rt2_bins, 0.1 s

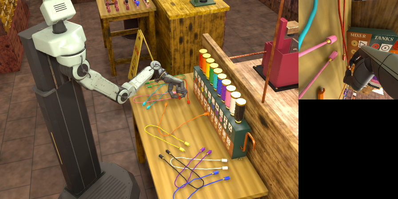R 316 562 49, 61 -56 -56, 67 74 -2, 1, tips 22 43 128, 24 73 130, 8 55 74, -14 52 66. Base. Camera 1251 -811 1331, -52 60 -61, 78 62 -6

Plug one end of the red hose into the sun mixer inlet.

0 130 128 136 128 127 142 255 128 126 130 128 130 129 128 128 128 128 128 128 128 128 128
